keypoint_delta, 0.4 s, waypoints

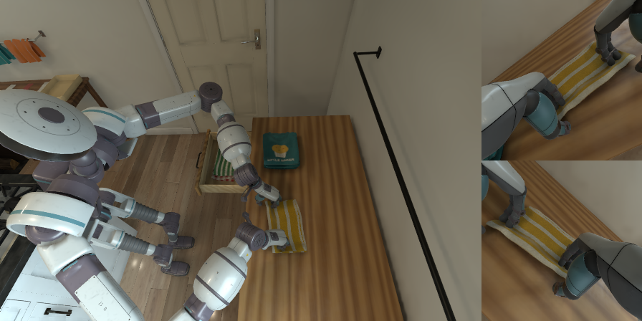R 13 1078 305, -14 99 -2, 98 14 16, 43, tips 21 26 153, 30 89 155, 6 90 155. L 3 1078 504, -14 99 2, -99 -14 9, 41, tips 22 -28 153, 30 -89 155, 6 -89 155. Base. Camera 1886, -10 81 58, 99 12 0

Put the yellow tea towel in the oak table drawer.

R455499504503500505495499498t500500499i500499500m500500499 L466500504502499504493499499t500500500i500500500m499501499 B500500500
